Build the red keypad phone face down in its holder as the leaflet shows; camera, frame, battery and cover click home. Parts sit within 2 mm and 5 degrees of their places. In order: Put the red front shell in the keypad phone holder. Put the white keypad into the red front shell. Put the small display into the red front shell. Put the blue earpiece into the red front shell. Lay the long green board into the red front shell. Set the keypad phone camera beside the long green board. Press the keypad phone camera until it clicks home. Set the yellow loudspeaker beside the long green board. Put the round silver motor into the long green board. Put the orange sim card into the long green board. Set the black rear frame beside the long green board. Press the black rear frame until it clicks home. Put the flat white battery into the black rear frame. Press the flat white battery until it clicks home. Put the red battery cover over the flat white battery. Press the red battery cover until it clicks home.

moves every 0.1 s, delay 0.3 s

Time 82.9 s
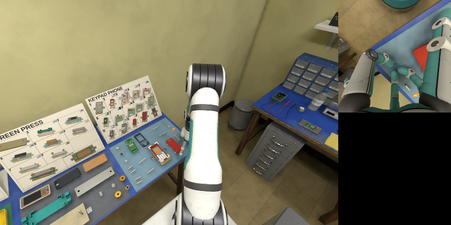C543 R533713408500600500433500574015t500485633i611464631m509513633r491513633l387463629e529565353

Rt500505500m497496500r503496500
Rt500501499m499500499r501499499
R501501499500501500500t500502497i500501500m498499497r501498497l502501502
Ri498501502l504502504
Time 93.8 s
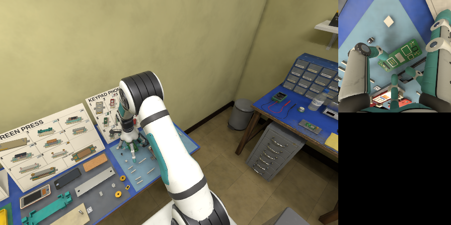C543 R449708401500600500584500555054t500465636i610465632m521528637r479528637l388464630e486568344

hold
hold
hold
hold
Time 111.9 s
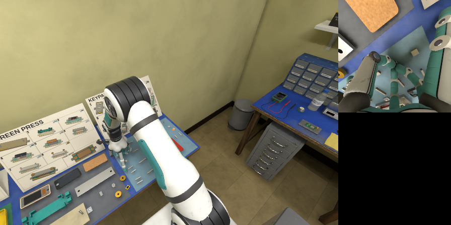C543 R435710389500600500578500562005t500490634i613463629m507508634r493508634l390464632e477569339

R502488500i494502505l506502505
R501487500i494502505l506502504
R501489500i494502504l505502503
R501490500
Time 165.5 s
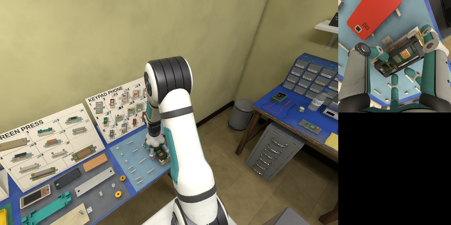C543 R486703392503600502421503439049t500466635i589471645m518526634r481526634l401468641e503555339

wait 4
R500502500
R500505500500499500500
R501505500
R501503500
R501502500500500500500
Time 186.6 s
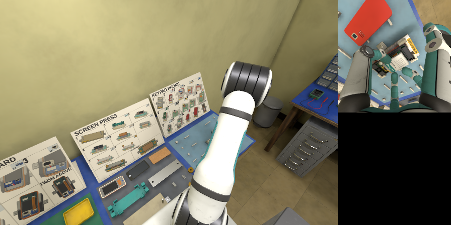C543 R580702398501600503421503439034t500475633i593470643m515520633r485520633l407469643e550559340

hold
R500499499
Rt500505496
hold
R499499499
R498499498
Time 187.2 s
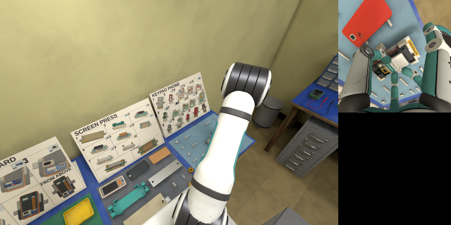C543 R580703398502600502421503439034t500475633i593470643m515520633r485520633l407469643e551560341

hold
hold
hold
hold
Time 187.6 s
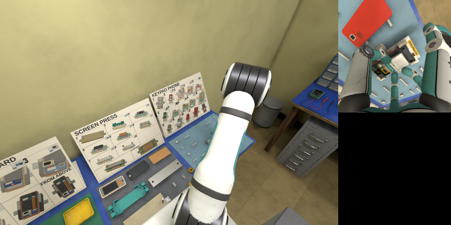C543 R580704398502600502421503439034t500475632i593470643m515520633r485520633l407469643e551560341

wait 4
R499501499
R499503499
R499504499501500501500
R500503499
R500503498500500500500
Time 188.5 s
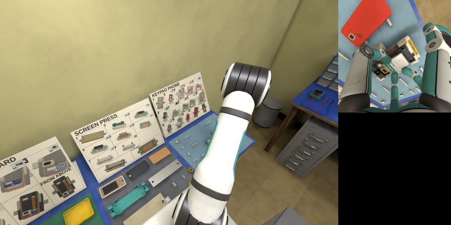C543 R580704398502600502421503439034t500475632i593470643m515520633r485520633l407469643e551560342

hold
R499501499
R499501499
hold
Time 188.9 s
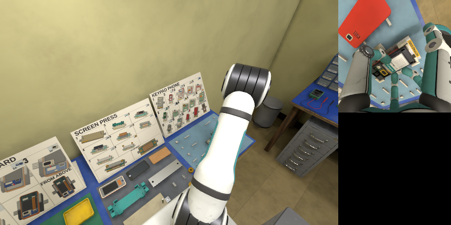C543 R580706398501600502421502439035t500475632i593470643m515520633r485520633l407469643e552561342

hold
R500500499t500504498m501498500r499497499
Rt500501499m500499500r500499500
Rt500499500m501500500r500501500
R500499499m501501500
R500497499t500499500r499501500
R500496499t500498500m501502500r499502500
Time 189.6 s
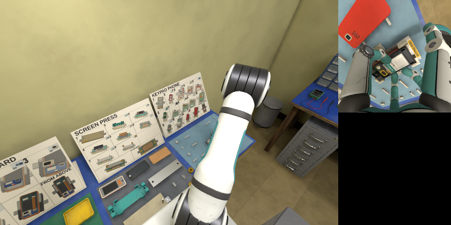C543 R580706398501600502421502439035t500474633i593470643m515520632r485520633l407469643e552561343

R499496499t500497500i508497495m502503500r498503500l492498495
R499497499i514495491l487496492
Ri514495490l487496491
Ri511496492l489497492
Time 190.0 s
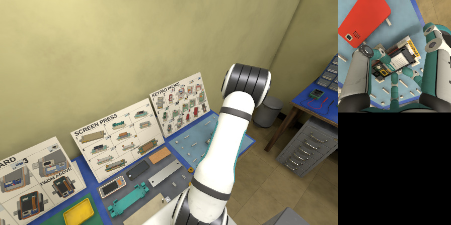C543 R580706398501600502421502439037t500473633i593470643m515521632r485521633l407469643e552561342

Rl496499496
Ri504499497l493498493
Rt500502500i503499498m499499500r501498500l494498495
R500499499499500501500t500506500m497496500r503495500
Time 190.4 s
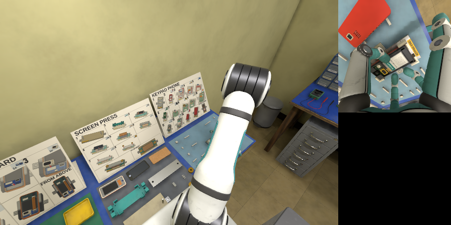C543 R580705398501600502421502439042t500471632i607465633m517524633r483524633l394465635e551561342

R501499499498500501500t500509500m495493500r505493500
R502500498498500501500t500511500m494491500r506491500
Rt500507500
R501500498t500501499i500500499m499498499r502498499l501500501
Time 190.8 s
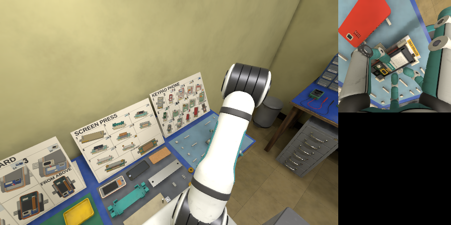C543 R580705398501600502421502439039t500473632i613463629m516523633r484522633l389464631e552561342

R501499498t500500501i502500498m499499500r501499500l500500499
R501500498t500503500m498497500r502497500
Rt500501499i503499497m499499499r501499499l501500500
Rt500503498i500499500m498497498r502497498l501500501
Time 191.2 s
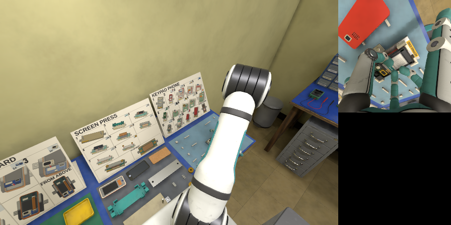C543 R581705397500600500421500439020t500483632i611464631m511515633r489514633l387463629e552562343

R500500499t500502500i503499497m499498500r501499500l496499497
R500503499t500501500i503499497m499499500r501499500l496499496
R500506499t500502499i500501500m499499499r501498499l500500499
R500506499t500499501i503499497m500501501r500500501l497499497
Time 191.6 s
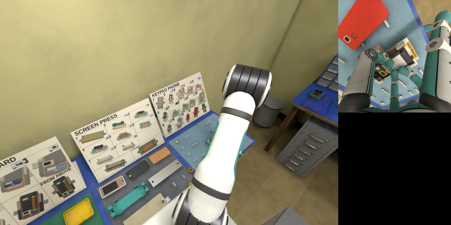C543 R581706397500600500421500439016t500484631i609464632m510513632r491513632l392465633e553562343

R499508499t500501500i502499498m499499500r500499500l497499497
R499508499t500501500i500499500r501499500l499500499
R499508499i497501503l503501502
Ri495502504l504501503
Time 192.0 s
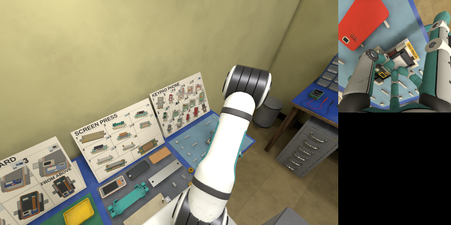C543 R581707397500600500421500439012t500486630i608465633m508512631r492511631l392465634e553563344

Ri495502504l502501502
hold
Ri496501503l499500499
R500506499
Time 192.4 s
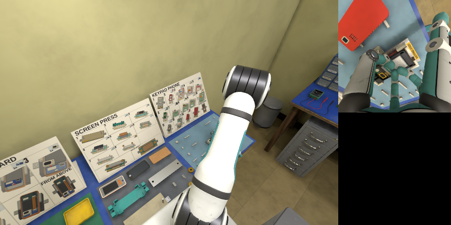C543 R581707398500600500421500439009t500488629i606465635m508511629r493510629l397467638e553563344

R500501499t500496502i500500499m502503502r497503502l497499497
R500494499t500489503i507498494m506509503r493509503l495498496
R500488499t500484503i509497493m509512503r490513503l488496490
R499485499i510497492m508510502l490497492
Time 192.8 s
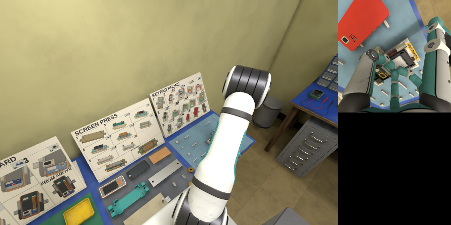C543 R581707398500600500421500439009t500488629i601467639m508511629r493510629l400468640e553563344

R499494498
R499505499m502503500
R500504499i502499498l496499496
R500498499l497499496
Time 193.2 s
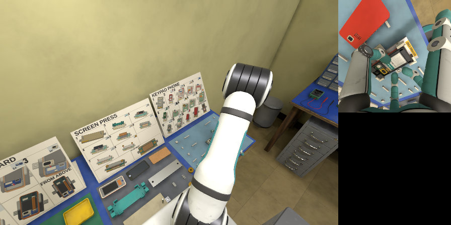C543 R581703397500600500421500439038t500472632i611464631m516522633r484522633l392465634e552561342

hold
Ri501500499l498499498
Rl498499498
hold
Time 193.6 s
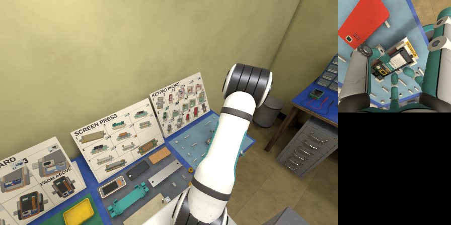C543 R581704397500600500421500439042t500471632i613463629m517523632r483523633l391465633e552561342

R500498500t500498500m501501500r499501500l496499496
R505494504499499500500t500495502m503504502r497504502
R513489510499499501500t500492506m505507506r495507506
R526489519498499502500t500493507m504506507r496506507l498499498
R536491527497498502500
R538494529497498502500t500498502r499502502
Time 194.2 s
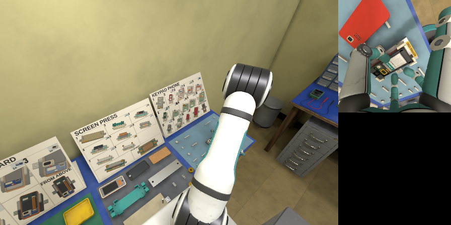C543 R582703398500600499421499438045t500469633i613463629m518525633r482524633l391465633e553561342

R533496525498498502500l496499496
R523497517
R513498509499499500500
R505500503
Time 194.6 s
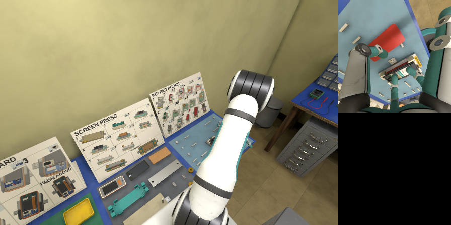C543 R596700408497600495423494436059t500462640i613463629m522531640r478530640l391465633e559569346

R501503501
R500503500
R500502499
hold
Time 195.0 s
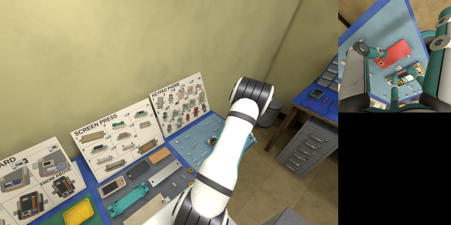C543 R602699413495600493424492435060t500462640i613463629m522531640r478531640l391465633e562575349

hold
R499499499
hold
hold
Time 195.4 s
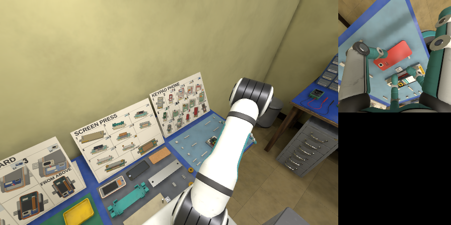C543 R603701413496600494424492435060t500462640i613463629m522531640r478531640l391465633e562576349

R499508498502500501500
R499518498
R499520497501500500500
R499517498
R499512498501500500500
R499508499
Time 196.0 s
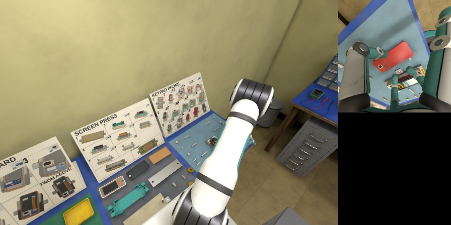C543 R602705413495600495424493435060t500462640i613463629m522531640r478531640l391465633e563578350

R499503499
hold
hold
hold
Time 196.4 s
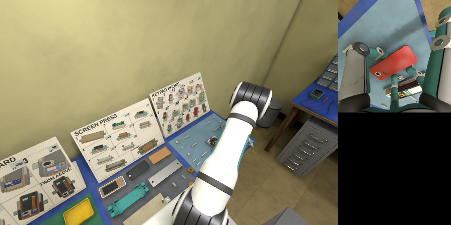C543 R602711413495600496424493435060t500462640i613463629m522531640r478531640l391465633e564581351

hold
Rt500503496m498497496r502497496l496498496
Rt500505494m497496494r503496494
hold
Rt500502499m500501500r499500500
Rt500500503i498501502m500499501r500499501l498499498
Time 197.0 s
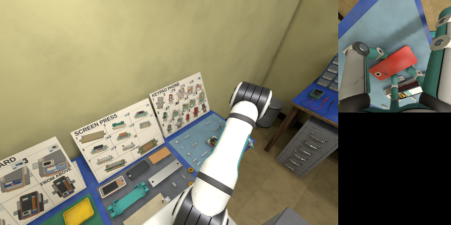C543 R602711413495600496424494435058t500463639i613463629m522530639r478530639l391465633e564581351

Rt500503502i494502505m498497500r502497500l501501501
R500498499m498496499r503496499l505502504
R500496499t500505497i494502505m497496497r503496497l507502506
R499492499t500505496i494502505m498496497l506502504
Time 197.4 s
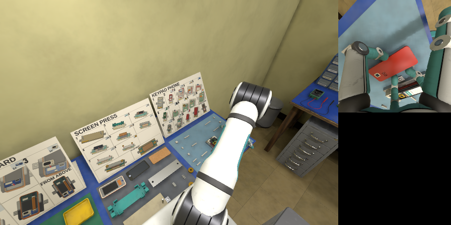C543 R602711413495600496424493435055t500465636i613463629m520529636r479529636l390464632e564581351

R499488499i494502505l503501502
R499487499i494502504
R500488499i494502504l505502503
R500489499i493502504m499498498r501498498
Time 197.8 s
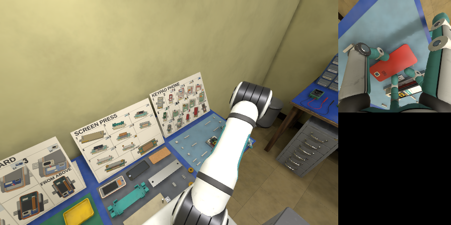C543 R602710413495600496424493435048t500467636i606466635m518526634r482526634l398467638e564580350

R500489499t500505497i493502504r501497498l505502503
R500492499t500506496i493502504m498497498r501497498l505501503
Rt500507495i494502503r501496498l505501502
hold
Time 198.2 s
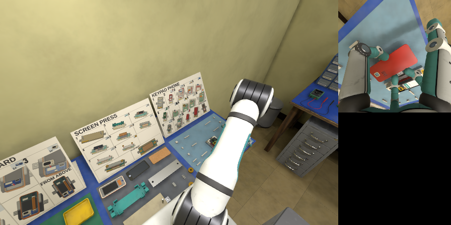C543 R602705413495600496424494435048t500466636i598468640m518525633r482526634l403469641e563577349

hold
R493491496501501498500t500506496i498501501m499496499l503501501
R485483490503501496500
R470483481505501493500
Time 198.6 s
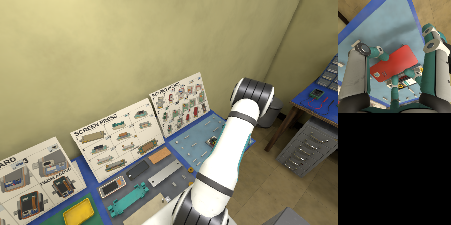C543 R602703413495600496424493435048t500466635i591471644m517526633r482525633l408470644e563576349

R458489473505502492500
R456498472505502492500
R461508475505502492500
R473513483504501494500
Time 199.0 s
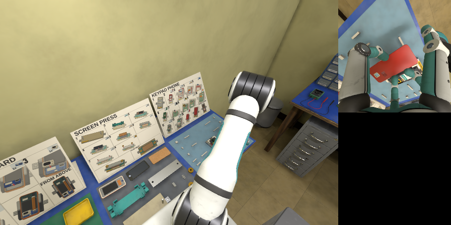C543 R595698409501600500423501436048t500466635i589471645m518525633r482525633l411471645e557566344

R485513490503501497500
R495510496m500495499
R499507498
R500504499
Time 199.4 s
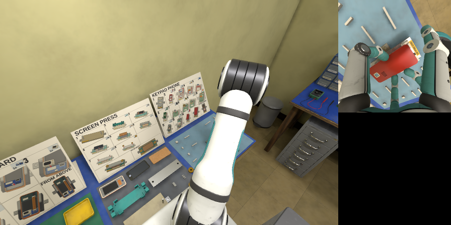C543 R580700400512599507422514439048t500466635i589471645m518525633r482525633l411471645e547557340

hold
hold
Rm499496498r500496499
hold
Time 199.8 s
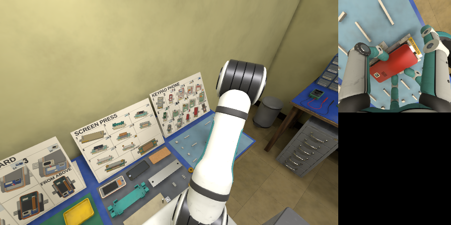C543 R578704399513599508422515439048t500466635i589471645m518525633r482525633l411471645e547558341

hold
hold
hold
R500501499
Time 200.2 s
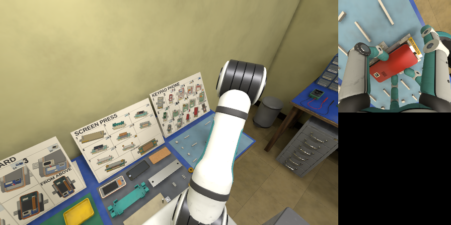C543 R579704399513599508422515439048t500466635i589471645m518525633r482525633l411471645e547558341

R500503500499501500500
R500504500
R500503499
R500502499
R500502499
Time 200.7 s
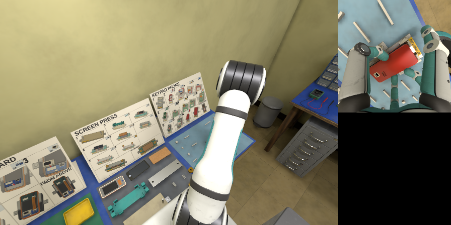C543 R579705399513599507421515440048t500466635i589471645m518525633r482525633l411471645e548559342

hold
R499501499m501496499r499496499
hold
hold
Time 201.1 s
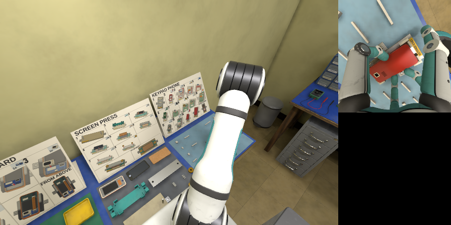C543 R579707399513599507421515440048t500466635i589471645m518525633r482525632l411471645e548560343

R500498499t500506497m500497499r499498500
R500496499t500502499m500499500r500499500
R500495499t500499500m500501500r500500499
R500494499r500501500
R499493499t500499501m501501500r499501501
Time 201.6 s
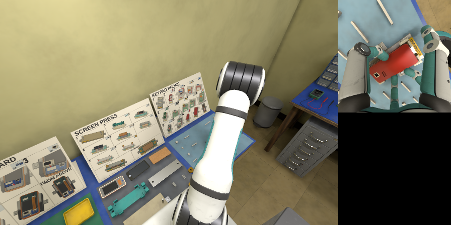C543 R579706399513599507421515440048t500465635i589471645m518524633r482525632l411471645e548560343

R499494499t500499502m501501501r499501502
Rt500497504i506498497m503504505r497504505l494498497
Rt500496506i513496493m504506508r496505507l488496494
R500499499t500498503i516495491m503505506l487496492
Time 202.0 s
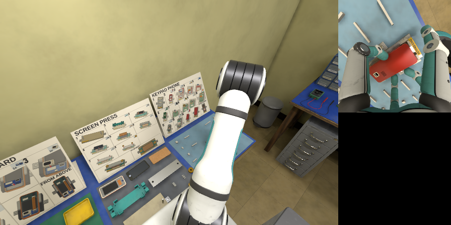C543 R579704399513599507421515440050t500464635i589471645m518525633r481525632l411471645e547558341

Rt500500501i514495490l485495490
Ri510496492r500501501l488496491
R500499500499500501500t500504498i508497493m499498498r502499498l490497492
R501500501496500507500t500510493m497495494r504496494
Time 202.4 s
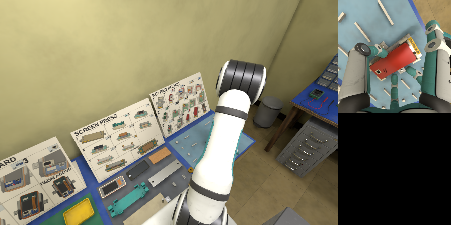C543 R579704399513599507421515440061t500460641i600468639m522531640r477530639l401468640e547558341

R501500502493500512500t500513493i503499497m495493493r505493493
R500501502495500510500t500509495m494492495r506492495
R499501502m494492498r506491498
R499500501t500501499m496495499r504495499
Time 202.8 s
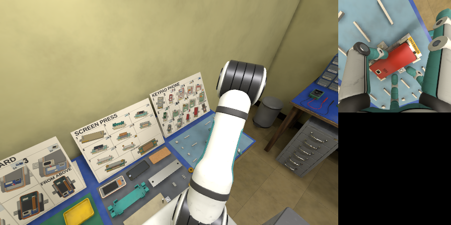C543 R579704399509599505421510440055t500466638i611464631m521529638r479529638l389464630e549559342

R499500501t500501499m497496499r503496499
R499501501t500503500
Rt500493501i500500501m499498499r501498499
R500500499t500500498i495502504m498497498r502497498l505502504
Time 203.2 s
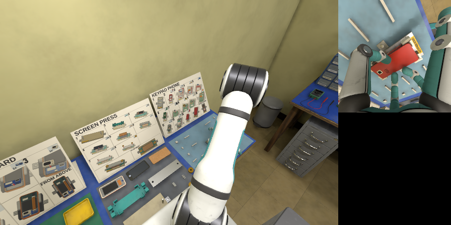C543 R578704400500600500420500439034t500474633i613463629m515520633r486520633l388463629e551561343

R500501499t500503499i499500500m499500500r500500501l499500500
R499504499i501500499m500500501r499501501
R499507499t500503501i504499496m501501501r499501501
R500507499
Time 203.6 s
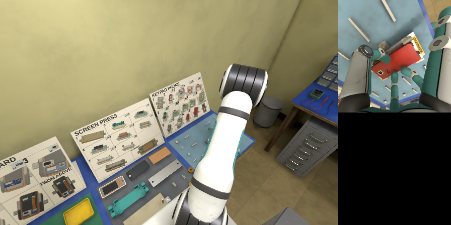C543 R578705400500600500420500439032t500472633i612464630m513518632r487518632l389464630e551562344

R500509499i504499496
R499510499i504499496
R499510498t500500501m500500501r500499501l501500501
Rt500502500i501499499m499498500r501498500l506502505
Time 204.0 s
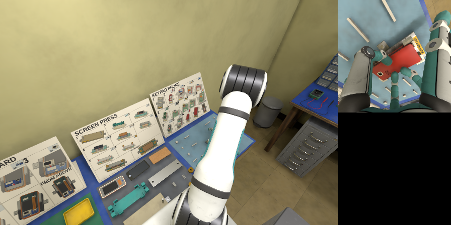C543 R578706401500600501420501439028t500478631i609465633m513518632r488518632l387463629e551563345

Ri498500502
Rt500502500i496501503l506502505
Ri496501503l506502505
R500507499t500500501l506502504
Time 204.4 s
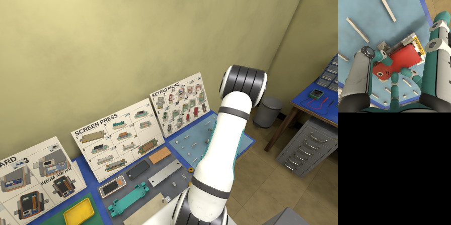C543 R579707401500600501420501439027t500479630i608465633m513517630r488517630l390464632e552563345

R500502499t500497502i501500499m502503503r498503503l501500501
R500495499t500490506i505498496m506509506r493509506l494498496
R500488499t500486507i508498493m509513508r491513508l491497493
R499484499t500488505i507498494m508511506r492511506l493498494
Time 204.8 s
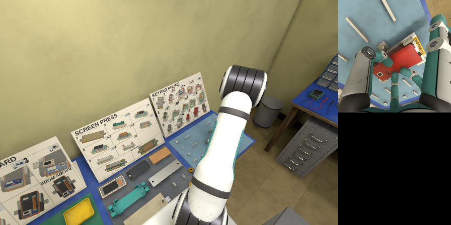C543 R578707401500600500420500439024t500480630i604466636m512516630r488516630l397467637e552563345

R499484499
R499488498i503499497
R500491499
R500494499
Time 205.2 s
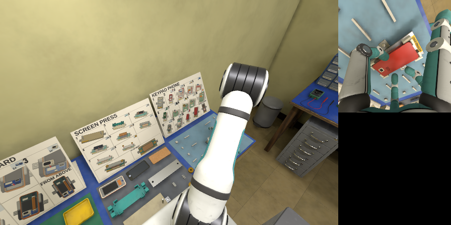C543 R578702401500600500420500439053t500466637i611464631m520528637r480528638l389464631e550561343

hold
R500498499t500499501
hold
hold
